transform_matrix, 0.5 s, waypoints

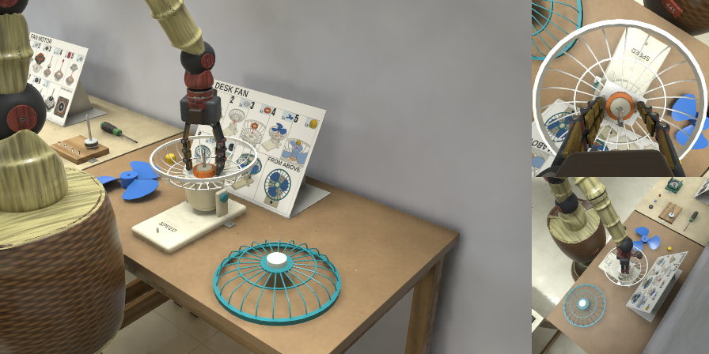R 471 55 150, 0 0 -100, -69 73 0, 69. Camera -146 -1129 779, 50 74 -45, 82 -57 0
matrix: -0.725 -0.689 0.001 0.471 -0.689 0.725 0.002 0.055 -0.002 0.001 -1.000 0.150; gripper: 0.069

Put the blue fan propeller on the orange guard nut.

matrix: -0.726 -0.688 0.002 0.470 -0.688 0.726 0.002 0.055 -0.003 0.000 -1.000 0.204
